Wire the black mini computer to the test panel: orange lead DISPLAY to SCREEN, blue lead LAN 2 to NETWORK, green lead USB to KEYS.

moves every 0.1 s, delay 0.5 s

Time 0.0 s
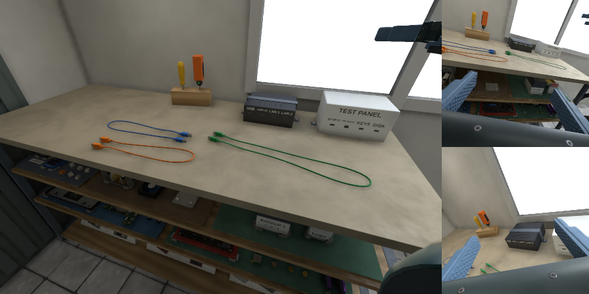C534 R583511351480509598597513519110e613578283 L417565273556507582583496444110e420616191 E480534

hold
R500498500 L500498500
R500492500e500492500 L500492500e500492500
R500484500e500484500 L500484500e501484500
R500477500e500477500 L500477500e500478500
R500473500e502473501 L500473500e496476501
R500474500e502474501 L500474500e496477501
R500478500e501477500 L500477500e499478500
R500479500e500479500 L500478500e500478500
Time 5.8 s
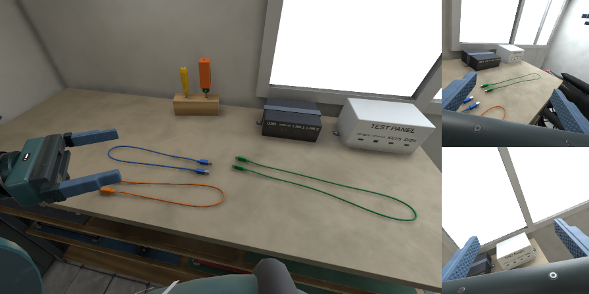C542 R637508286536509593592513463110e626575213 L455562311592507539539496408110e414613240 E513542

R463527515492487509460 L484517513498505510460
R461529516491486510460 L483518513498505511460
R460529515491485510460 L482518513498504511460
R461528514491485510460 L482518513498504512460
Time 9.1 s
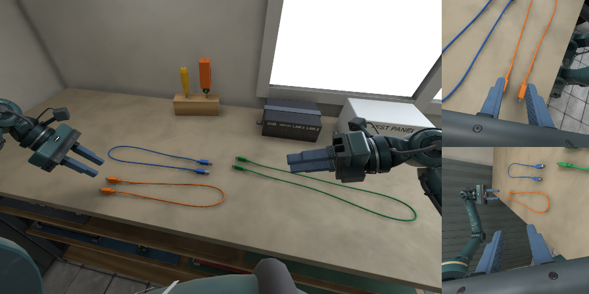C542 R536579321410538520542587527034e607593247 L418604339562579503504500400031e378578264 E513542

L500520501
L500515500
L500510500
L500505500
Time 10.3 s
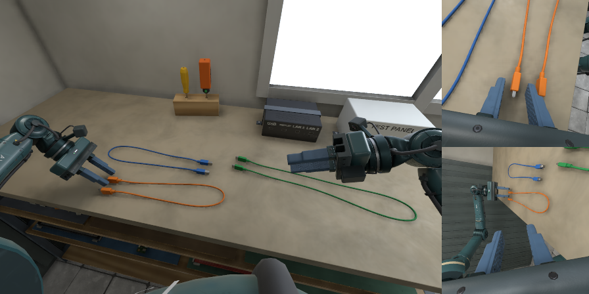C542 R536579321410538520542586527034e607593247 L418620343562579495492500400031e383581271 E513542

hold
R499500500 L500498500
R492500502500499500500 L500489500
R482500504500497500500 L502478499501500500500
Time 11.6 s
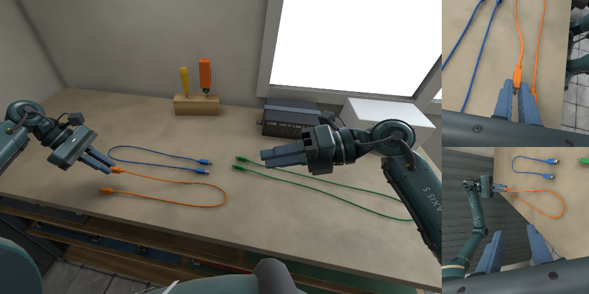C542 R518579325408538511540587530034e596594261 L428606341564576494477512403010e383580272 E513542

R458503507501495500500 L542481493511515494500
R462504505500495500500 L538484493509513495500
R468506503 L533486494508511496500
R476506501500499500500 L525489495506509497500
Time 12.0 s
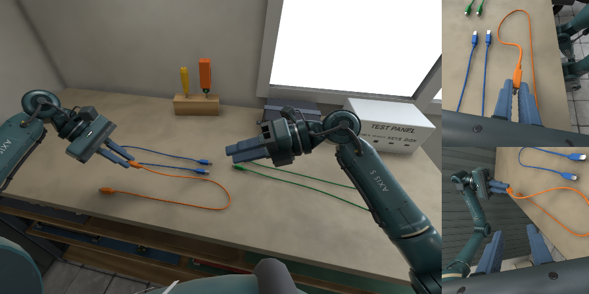C542 R500579329408538503537587533034e583593271 L445597338568573492458529414010e387583276 E513542

R484505500 L517492497505506498500
R492503500 L509496498503503499500
L503499500501501499500
hold
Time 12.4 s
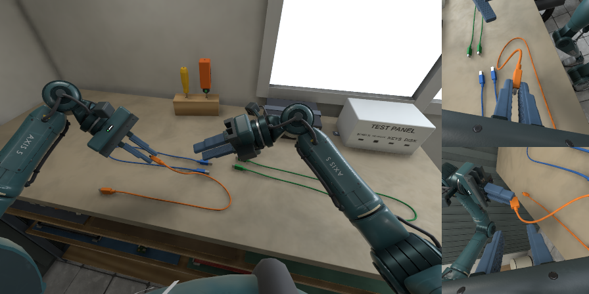C542 R484581332408538496534587536034e572591277 L461590335571569488445544429010e393586282 E513542

hold
hold
R493504501500499500500
R486508501500498500500
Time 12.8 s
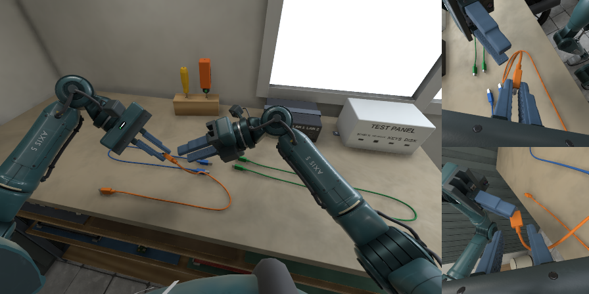C542 R478583332408538496534587537034e569591278 L468587334572569487441550437010e395587285 E513542

R483508501
R485507500500499499500
R488506499
R491504499
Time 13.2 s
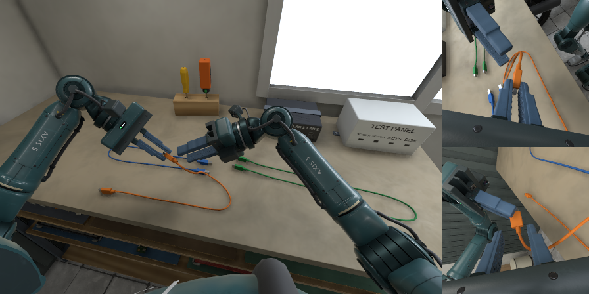C542 R478583332408538496534587537034e568591278 L468587334572568487441550437010e395587285 E513542

R495502500
hold
hold
R500500500501500500466
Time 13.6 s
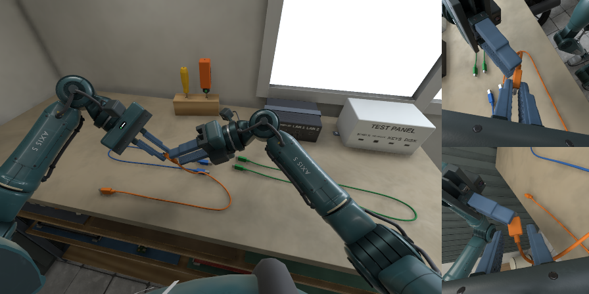C542 R471586332408539494534586537034e564591279 L468587334572568487441550437010e395587285 E513542

hold
hold
hold
hold
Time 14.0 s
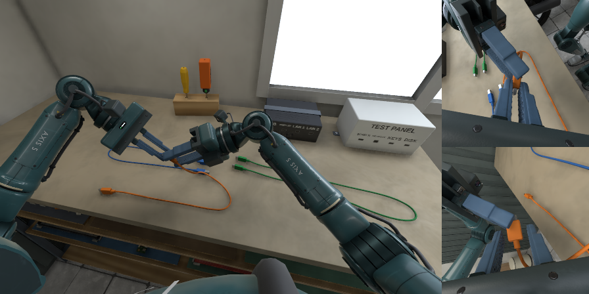C542 R469587332408539494534586537034e563591279 L468587334572568487441550437010e395587285 E513542

hold
hold
hold
L500500500500500500515
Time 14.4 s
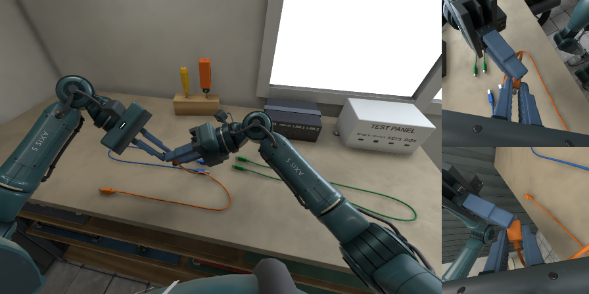C542 R469587332408539494534586538019e563591279 L468587334572568487441550437010e395587285 E513542

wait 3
L496496500
L488488502
R503500501500501499500 L483483504499497500500
R510502504501503497500 L483483505498492499500
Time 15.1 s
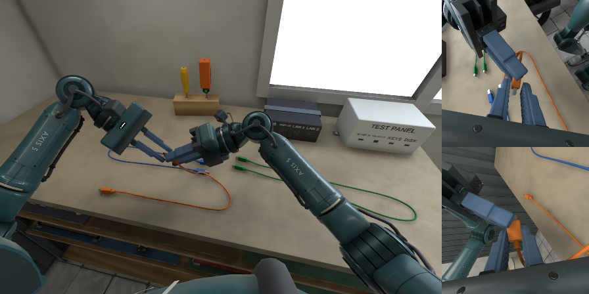C542 R469587332408539494534586538019e563591279 L468587334572568487441550437025e395587285 E513542

R518505509502506494500 L489488506496487499500
R525508512503508491500 L496494508495484499500
R529509514503509489500 L502499509494482498509e499505494
R532509515503510489500 L505502509494481498500
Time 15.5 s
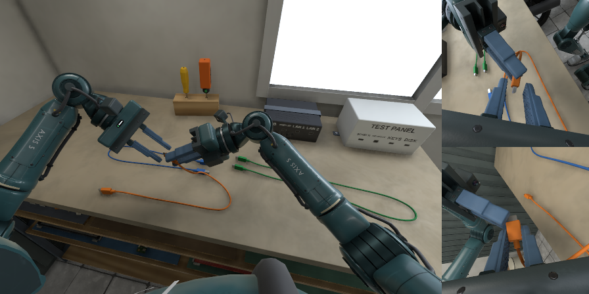C542 R469587332408539494534586538019e563591279 L465584335572568487441550436025e394585285 E513542

R532509515504511489500e519497497 L507503508494481498500
R533509515504511488500 L508504508494481498500
R533510515504511488500 L508505508494482498500
R533509516504511489500 L507505507494482498500
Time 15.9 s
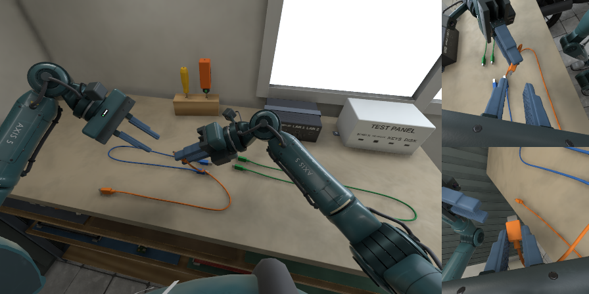C542 R477589336412548504546581537019e571589279 L461580338575567497456547423025e391584282 E513542

R533509515504511489500 L507505507494481499500
R533508515504510488500 L507505506495481499500
R533508515504510488500 L507505506495482498500e504507496
R534509516504511488500 L506506506494481498500e506508497
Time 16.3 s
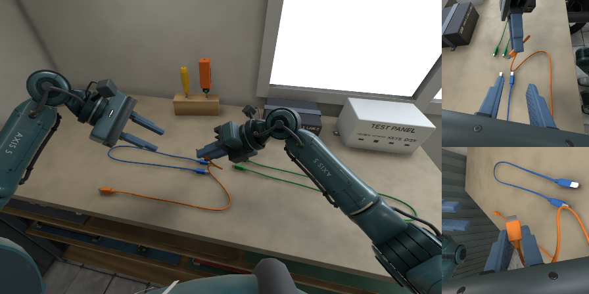C542 R491593342423561520564570532019e579587278 L464581341575565512480540411034e391586279 E513542

R533509515504511488500 L506506507494481498500
R533508515504510489500 L506506506494482498500
R533508515504510489500 L506506506494482498500
R533508515503511489500 L506505506494481499500
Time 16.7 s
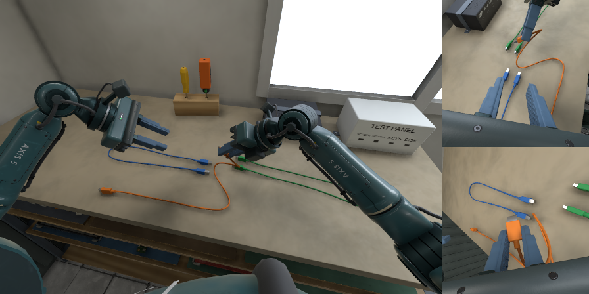C542 R505597349438571534579556525019e586584277 L467583344571565527505533406034e391588277 E513542

R534508515503511488500 L506506505494481499500
R534508515504511488500 L506506505495482498500
R533508515504511488500 L506506505494482498500
R533508516504511488500 L506506505494481499500e517510508
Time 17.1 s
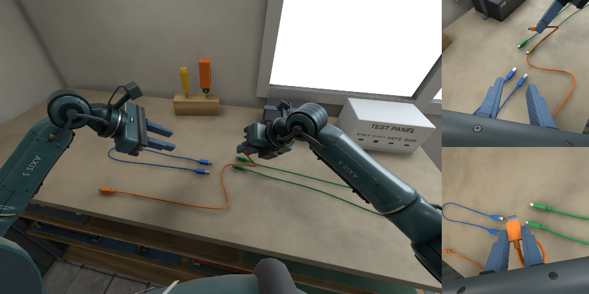C542 R519600355456577546590542515019e590582276 L469585346564566539531524408034e394591277 E513542

R533508516504510489500 L505506505494481499500e519510509
R533508516504510489500 L505507504494481498500
R531508516504510489500 L505506504494481498500
R527508516504510489500 L505506504494482499500
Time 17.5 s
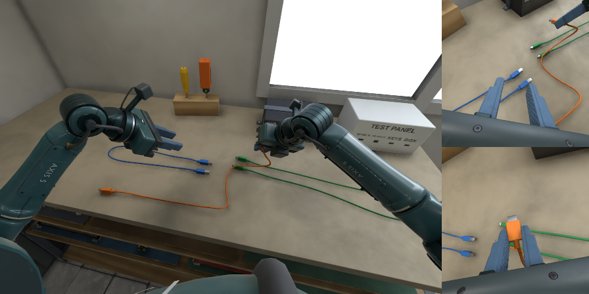C542 R533604361478580556597525502019e593580276 L472588349554568549555515418034e398594279 E513542

R521509517503508492500 L505506504494483499500
R512511518502504495500 L505506503495485499500
R506510517e493494508 L504504502496487499500e509499509
R503508513e496492507 L502503502497490499500e502495508
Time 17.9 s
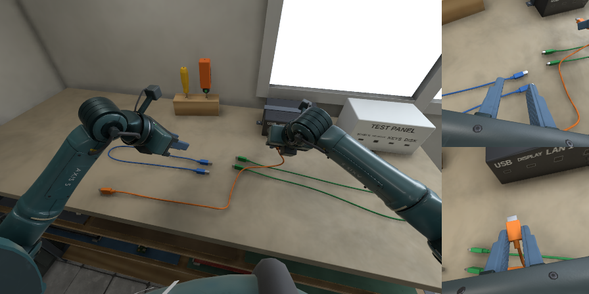C542 R547607368500579562599510488019e593579277 L474590351541572556576507435034e406597283 E513542

R502504508e498494505 L501501501499494500500
R500503503500500500500e499497503 L501501500
R500500501e500499501 L501500500500500500500
hold
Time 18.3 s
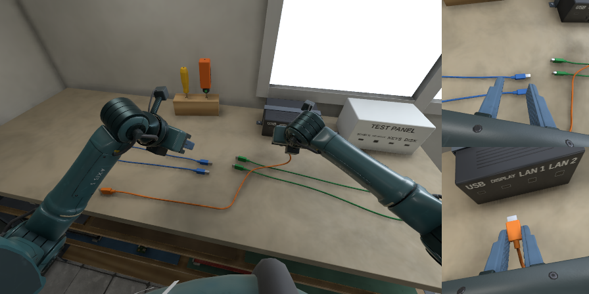C542 R554611375513576564598500479019e590578279 L476593352529576559589501455034e413598287 E513542

hold
hold
R500501501 L494501498500504500500
R500501503 L486503496499508501497
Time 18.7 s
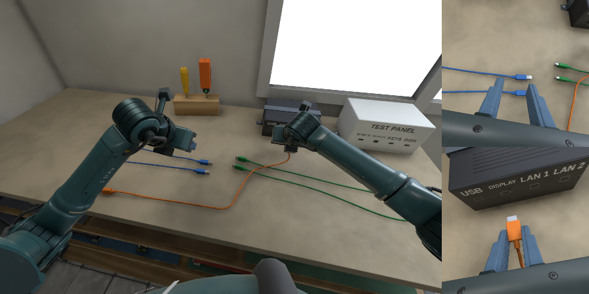C542 R555613378514576564598500479019e589576281 L477593352524577560592500462034e413598289 E513542

R500500505 L478504494499512501500
R500500507 L474504492499516502500
R501501509 L471504491498518502500
R501501510500501500500 L470505490498518502500
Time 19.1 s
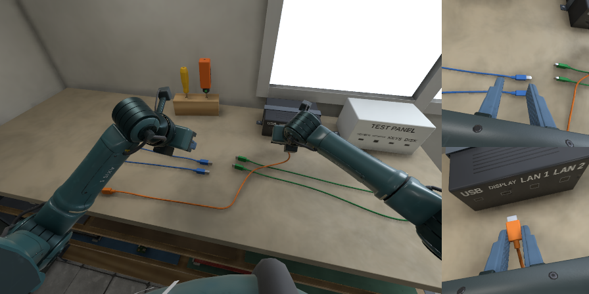C542 R555613378514576564598500479019e589576281 L476593352526577559592500460034e412597288 E513542

R501500510 L469505490499518502500
R501500510 L469505490499519502500
R501500510 L469504491498519503500
R501500509 L469505491498519503500
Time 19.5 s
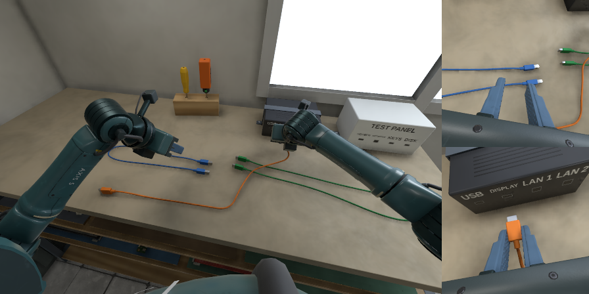C542 R555613381514576564598500479019e587575282 L466595349535579551581502441031e399593281 E513542

R502500507 L469505490499518502500
R501500505 L469505489499518502500
R501500504 L468506490498519503500e490491489
R501500504 L468506490498519503500e493492493
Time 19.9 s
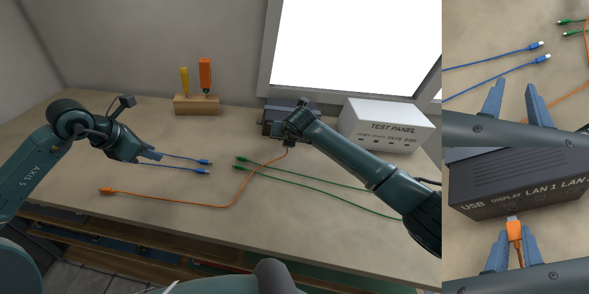C542 R556613385514576563598500478019e584574284 L453597345545581539563503422031e387586271 E513542

R502500505 L468506490498519502500
R502500506 L468506489499518503500
R501500505 L468507490499518503500
L469508490498518503500
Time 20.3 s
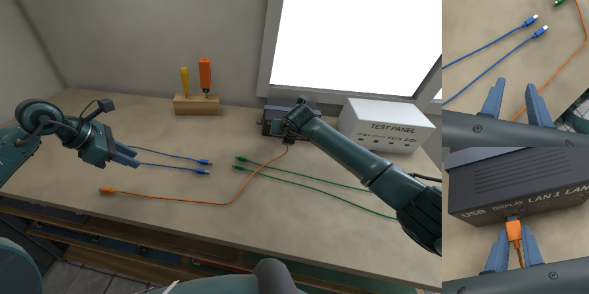C542 R556613387514576564598500478019e582573286 L440599341550583524540503408031e381581265 E513542

L471507492498517502500
L476508493499514502500
L485511495499509502500
L493513497499505501500
